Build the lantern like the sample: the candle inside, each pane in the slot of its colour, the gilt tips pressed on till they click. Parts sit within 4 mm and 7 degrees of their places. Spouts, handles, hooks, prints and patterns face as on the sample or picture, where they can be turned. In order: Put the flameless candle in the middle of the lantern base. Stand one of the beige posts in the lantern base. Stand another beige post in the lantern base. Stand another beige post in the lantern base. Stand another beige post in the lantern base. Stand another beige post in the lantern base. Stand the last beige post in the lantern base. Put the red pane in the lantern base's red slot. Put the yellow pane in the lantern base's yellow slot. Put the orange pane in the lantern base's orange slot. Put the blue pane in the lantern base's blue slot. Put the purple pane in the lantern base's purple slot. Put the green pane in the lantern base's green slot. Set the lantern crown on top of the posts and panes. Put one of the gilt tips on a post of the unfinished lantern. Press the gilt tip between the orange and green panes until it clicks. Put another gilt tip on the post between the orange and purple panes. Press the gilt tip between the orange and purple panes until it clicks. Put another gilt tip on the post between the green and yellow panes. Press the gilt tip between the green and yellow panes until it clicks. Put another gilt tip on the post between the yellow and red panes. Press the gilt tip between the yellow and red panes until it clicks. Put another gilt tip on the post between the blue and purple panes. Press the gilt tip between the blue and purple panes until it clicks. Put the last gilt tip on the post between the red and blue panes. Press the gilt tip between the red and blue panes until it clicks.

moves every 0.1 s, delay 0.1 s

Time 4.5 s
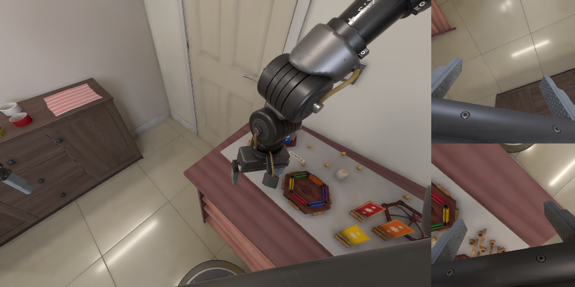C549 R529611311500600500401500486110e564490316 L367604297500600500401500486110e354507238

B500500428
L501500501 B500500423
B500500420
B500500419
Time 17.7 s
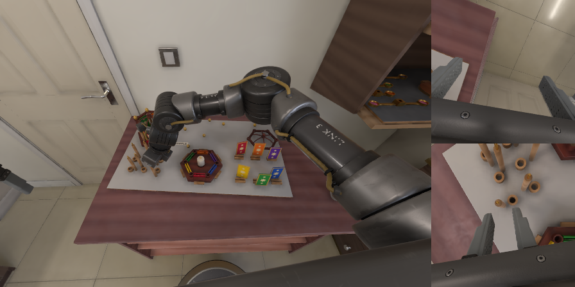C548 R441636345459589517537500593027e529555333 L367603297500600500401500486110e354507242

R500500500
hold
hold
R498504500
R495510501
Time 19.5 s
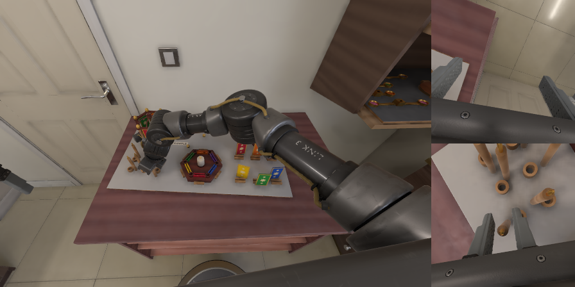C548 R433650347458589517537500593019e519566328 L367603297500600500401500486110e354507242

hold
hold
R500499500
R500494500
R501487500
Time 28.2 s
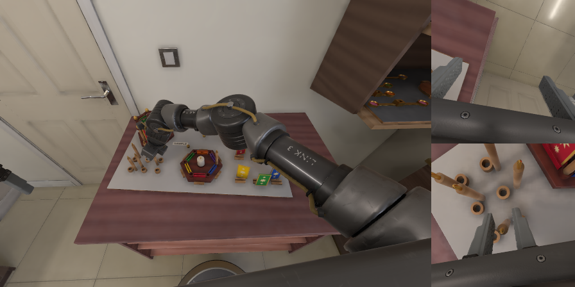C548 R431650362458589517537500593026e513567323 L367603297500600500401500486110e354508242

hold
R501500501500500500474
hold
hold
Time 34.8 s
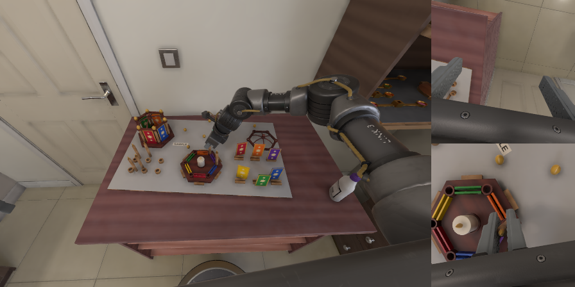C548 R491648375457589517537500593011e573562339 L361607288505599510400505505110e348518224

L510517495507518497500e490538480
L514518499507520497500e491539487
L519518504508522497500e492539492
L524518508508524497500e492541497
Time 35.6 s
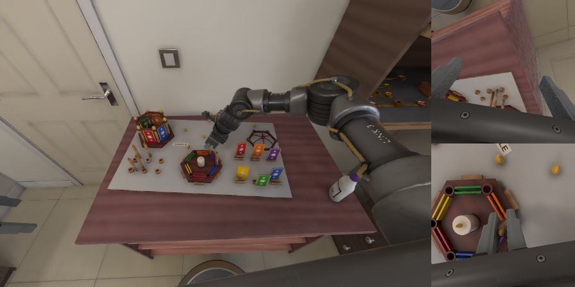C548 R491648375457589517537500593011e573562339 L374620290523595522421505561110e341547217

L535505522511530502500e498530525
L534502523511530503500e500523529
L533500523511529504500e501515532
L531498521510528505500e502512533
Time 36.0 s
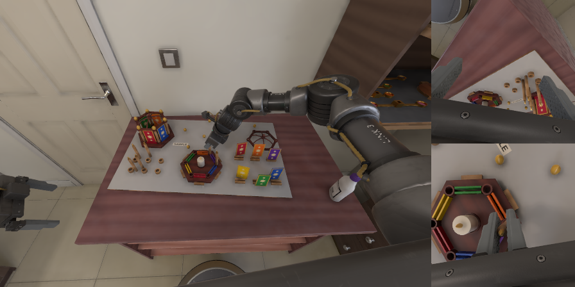C548 R491648375457589517537500593011e573562339 L387623299531592525451493587110e341559226

L528496519510527506500e503509532
L525494517509524506500e503502529
L522494515509522506500e504500528
L519493514508519506500e504500525
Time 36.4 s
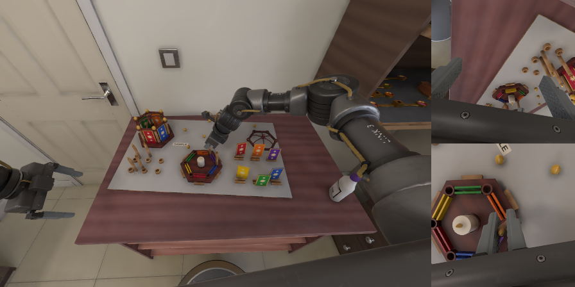C548 R491648375458589517537500593011e573562339 L398621306533591525486478597110e342563238

L515494511507517506500e504498522
L512495509505514505500e503497517
L509496507504511504500e503498514
L506497505503507502500e502498509
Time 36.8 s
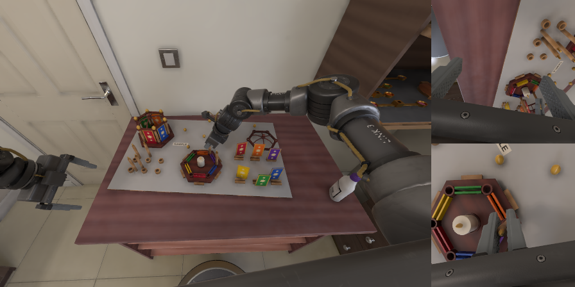C548 R491648375457589517537500593011e573562339 L404619311532591526511469595110e343562247

L504498502502504501500
hold
hold
hold
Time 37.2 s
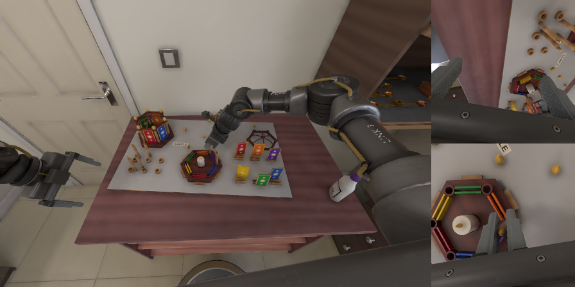C548 R491648375457589517537500593011e573562339 L406618312532591527518467593110e344561249

R500500500500500500515 L500501504499498501500
L501504509498496502460e504498515
R500495500 L503508519496493504460e508495529
R501489500 L504511528495490506460e514492543
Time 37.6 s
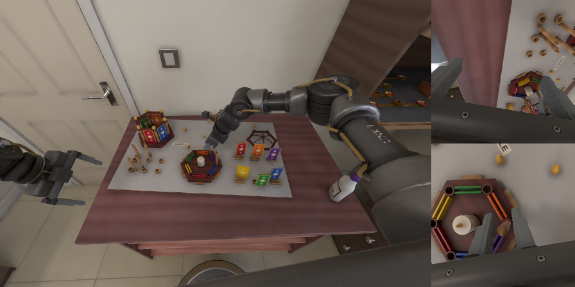C548 R491648375457589517537500593026e573562339 L406619314530592526515469594110e345561252

R501478500 L505516538492486508500e522489557
R502469499500499499494 L506519546490482509460e530484565
R507462498500498498500 L507522550488480509460
R516461494499496497500 L507521551487480509460e546476568
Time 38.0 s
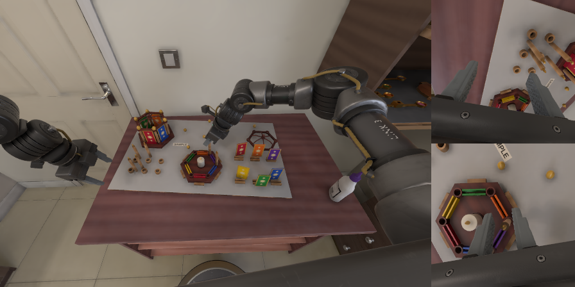C548 R492639375458589517537500593026e574557339 L408626329516597519499480598070e352558271

R528463490498492495500 L508519547488481508464
R539468486497488493500 L506516542490483507500
R550477483497485490500 L506514532491486505500e544483539
R555483481497484489500 L504511526493489503500e538480531
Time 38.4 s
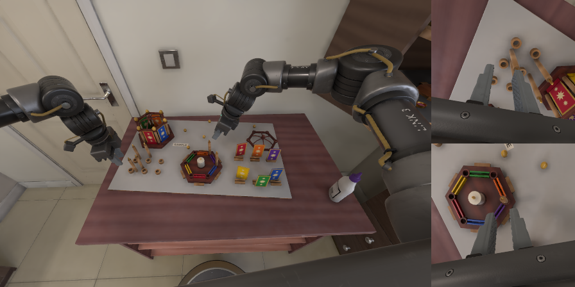C548 R503626371463592510526500597020e581546338 L410634347503600506477495597027e370553295

R558489479498483488500 L502506519496493503500e530483522
R559492480498482488500 L502504511497496501500e518495513
R559496479499482487500 L501502505499498501500e509497506
R558497480500483487500 L500501501500499500500
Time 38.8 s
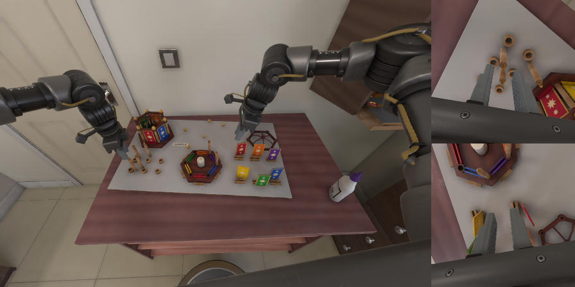C548 R525621363476597501503500600020e592536334 L411636353500600499468500595027e382546304

R555498482500484488500
R551498485501485490500
R545498487501487491500
R538499488501489492500
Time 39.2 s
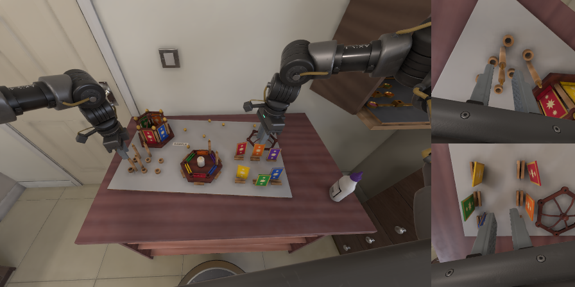C548 R546620357490600499482499598020e601530329 L411636354500600500467500595027e383545305

R530498491501491493500
R523499493501493495500
R516499495501495497500e506494495
R510500497500497498500
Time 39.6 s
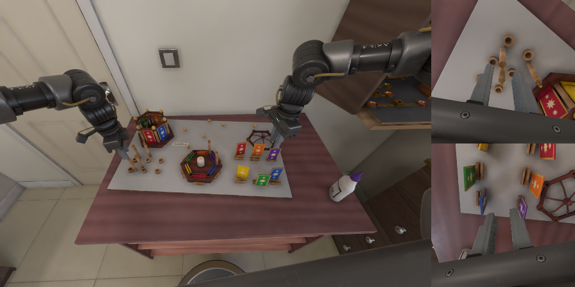C548 R557619354498600500471500596020e607528326 L411636353500600500467500595027e383545305

hold
hold
R500499500
hold
hold
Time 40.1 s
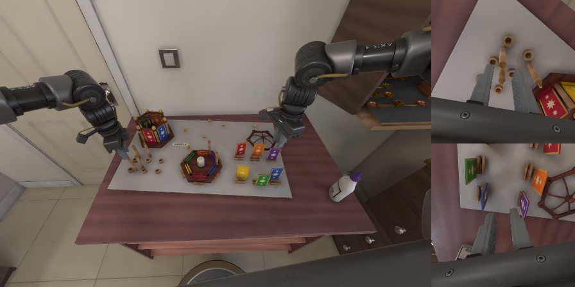C548 R559619353500600500470500595020e608527325 L411636353500600500467500595027e383546305

hold
L500505500
L501512500
L501522499
L500529500
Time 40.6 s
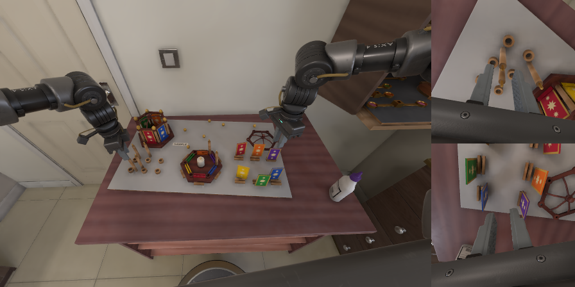C548 R559619353500600500470500595020e608527325 L411638353500600500467500595027e383547305

L500531499
L500527500
L500519500
L500512500
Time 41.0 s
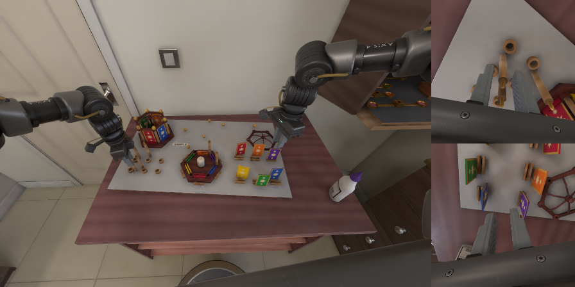C548 R559619353500600500470500595020e608527325 L412649353500600500467500595027e384554306

hold
hold
hold
L500500500500500500473
hold
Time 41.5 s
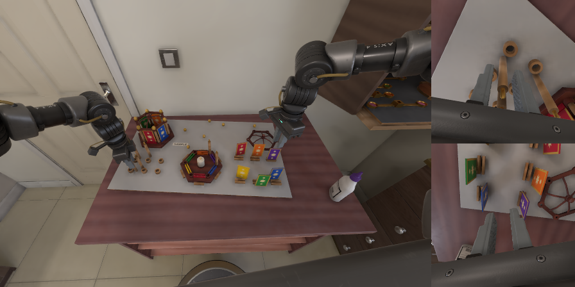C548 R559619353500600500470500595020e608527325 L412652353500600500468500595027e384556306

hold
L500500499
hold
hold
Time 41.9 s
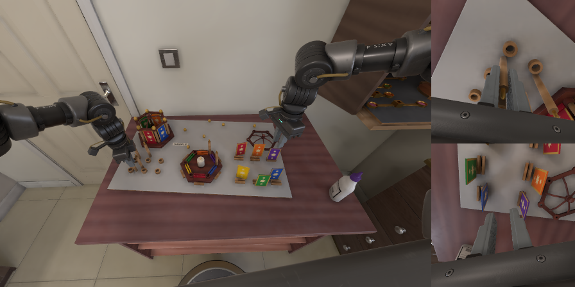C548 R559619353500600500470500595020e608527325 L412652353500600500468500595011e384556306

L500497500
L500493500
L500483500
L500473500
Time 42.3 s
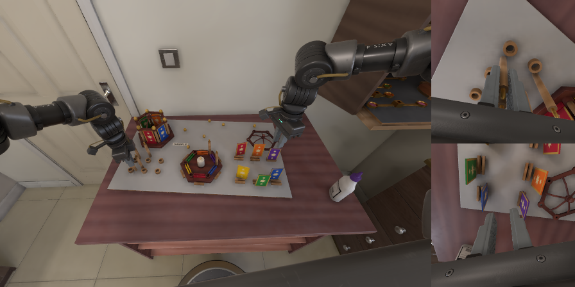C548 R559619353500600500470500595020e608527325 L412650353500600500468500595011e384556306

L500460500e497472497
L500451500e500459497
L502448500e501458496
L505453499e504460496
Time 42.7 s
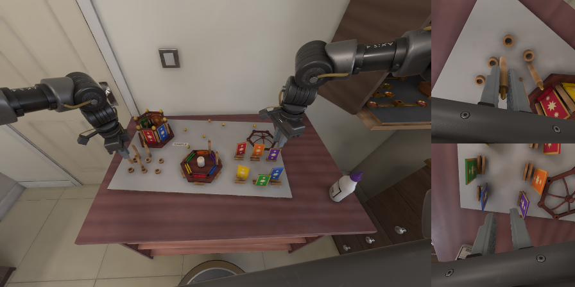C548 R559619353500600500470500595020e608527325 L412635354500600500468500595011e383546305

L514464497e509467499
L526474497
L540486495
L551497494
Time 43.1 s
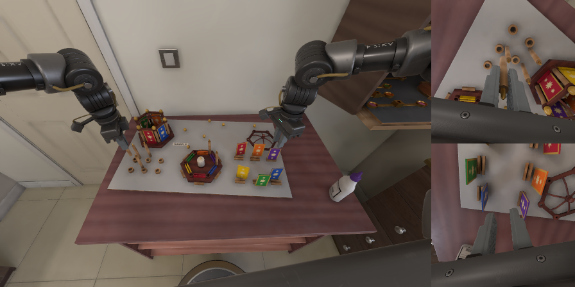C548 R559619353500600500470500595020e608527325 L419622353500600500467500595011e386532304

L558506493
L559512493
L559516493e537510519
L557519493e539511518
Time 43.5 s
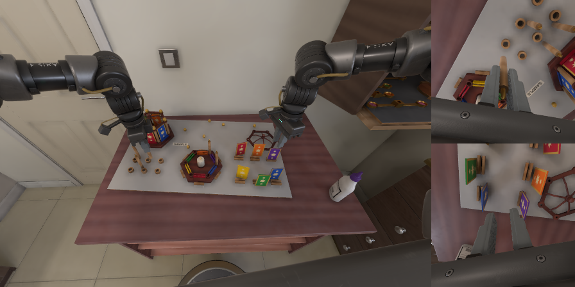C548 R559619353500600500470500595020e608527325 L440624350499600500467500595011e396534310

L557520493
L557521493
L557521493
L556521493
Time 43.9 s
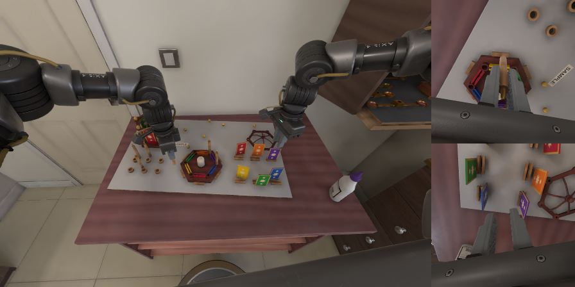C548 R559619353500600500470500595020e608527325 L462632347500600500467500595011e412539317

L554519493
L550518493
L544516494e542512503
L535513495
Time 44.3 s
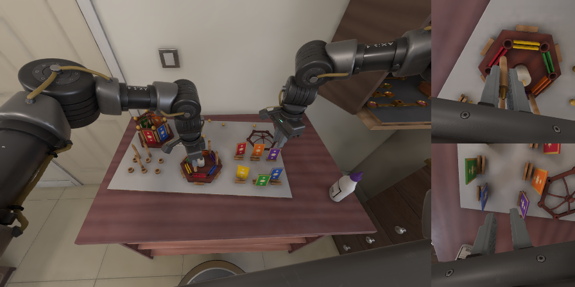C548 R559619353500600500470500595020e608527325 L483639344500600500468500595011e430546321

L526510497
L517506498
L509503499
hold
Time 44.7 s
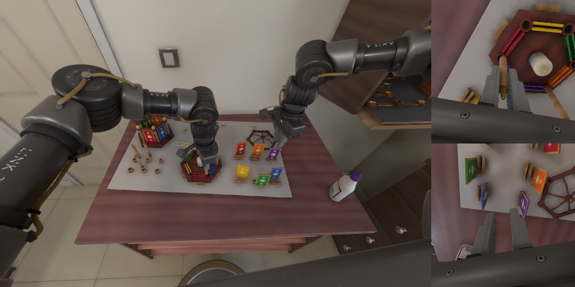C548 R559619353500600500470500595020e608527325 L492643343500600500467500595011e440549321

hold
hold
L500501500
L501502500
L501504499
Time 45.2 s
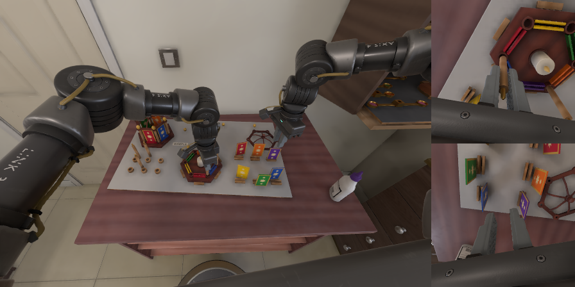C548 R559619353500600500470500595020e608527325 L493643343500600500467500595011e441549321

L500505499
L499506500
L499505500
L500505500
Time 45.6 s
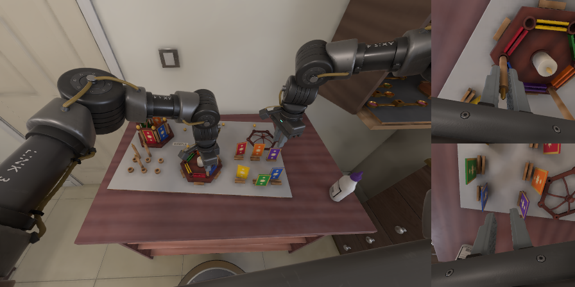C548 R559619353500600500470500595020e608527325 L493645343500600500468500595011e442551321

L500506500
L500507500
L500507500
L500508500
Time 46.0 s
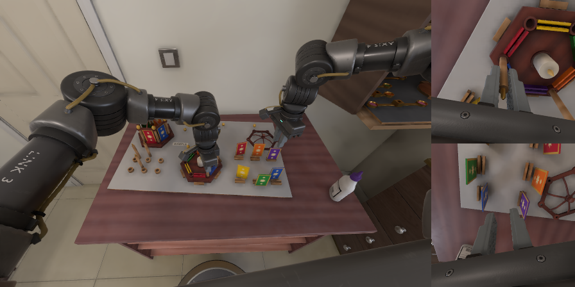C548 R559619353500600500470500595020e608527325 L493646343500600500468500595011e442552321

L500509500
L500509500
L500509500
L500511500
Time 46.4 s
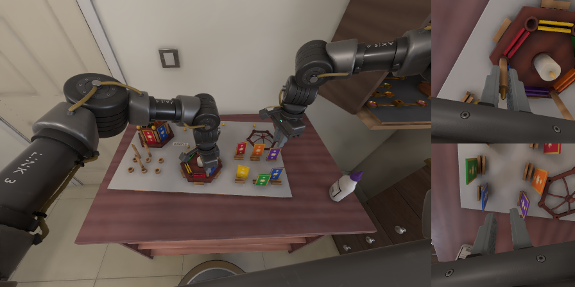C548 R559619353500600500470500595020e608527325 L493648343500600500467500595011e442553321

L500513500
L499514500
hold
hold
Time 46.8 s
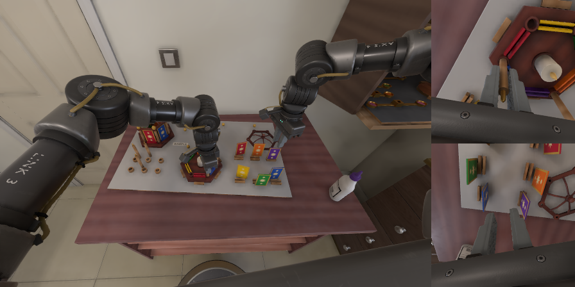C548 R559619353500600500470500595020e608527326 L493649344500600500467500595012e443554322

hold
L499504500
L499501500500500500515
L499500500
hold
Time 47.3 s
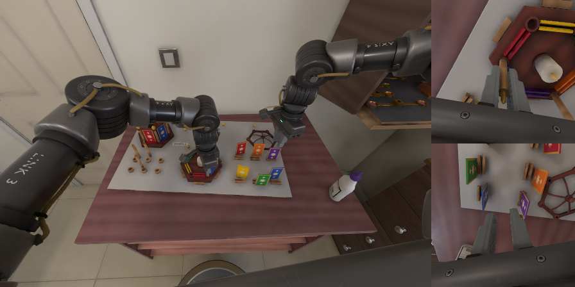C548 R559619353500600500470500595020e608527325 L493649343500600500467500595011e442554321

hold
L500498499
L501494500
L500488501
